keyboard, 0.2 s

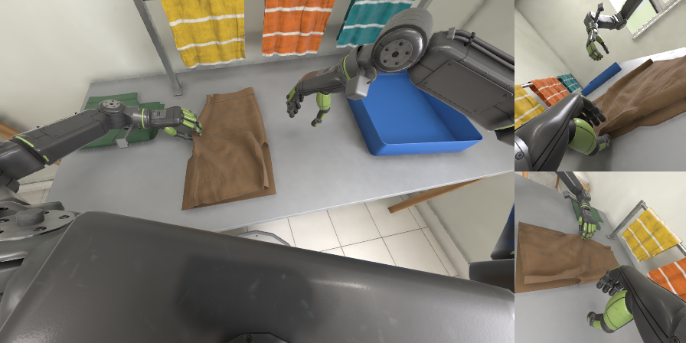R 123 338 342, 0 100 -1, -82 1 57, 47, tips 15 16 124, 21 78 125, 4 77 125, -13 78 121, -27 80 109. L -219 479 399, 52 85 9, -84 53 -15, 23, tips 15 -27 125, 21 -66 125, 4 -66 125, -13 -66 122, -28 -68 109. Base. Head 10 62. Camera 508, 0 88 47, 100 0 0

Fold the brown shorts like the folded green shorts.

L> a14 s3 j1 z18 thumb 0 9 0 index 0 -9 0 middle -1 -9 1 ring 0 -9 0 little 0 -10 0
